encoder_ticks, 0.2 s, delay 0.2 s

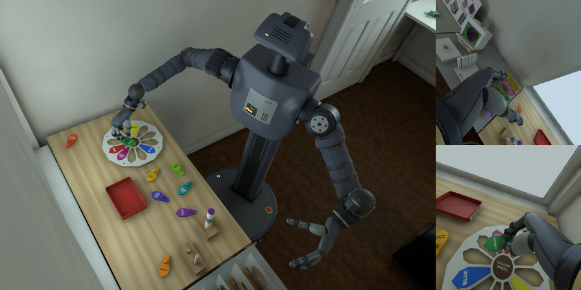R joints -42 47 30 104 72 -37 10, 376 -498 95, 19 35 -92, 93 -37 6, 6, tips 16 35 125, 24 54 126, 6 58 125, -10 41 63, -21 40 57. L joints 23 49 20 118 67 -90 89, 520 348 447, 42 -79 -45, -73 -59 35, 96, tips 15 12 123, 21 -106 124, 4 -106 125, -13 -107 122, -28 -104 102. Torso joints 748. Base. Camera 992 291 1317, -56 -28 -78, -57 81 12
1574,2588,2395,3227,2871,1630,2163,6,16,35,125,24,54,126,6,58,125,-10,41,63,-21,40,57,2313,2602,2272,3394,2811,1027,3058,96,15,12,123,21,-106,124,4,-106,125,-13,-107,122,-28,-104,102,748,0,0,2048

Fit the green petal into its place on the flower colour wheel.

1549,2603,2434,3159,3156,1512,1780,0,16,39,123,23,52,125,7,56,124,-10,41,64,-21,39,57,2314,2603,2272,3394,2811,1026,3058,96,15,12,123,21,-106,124,4,-106,125,-13,-107,122,-28,-104,102,747,0,0,2048
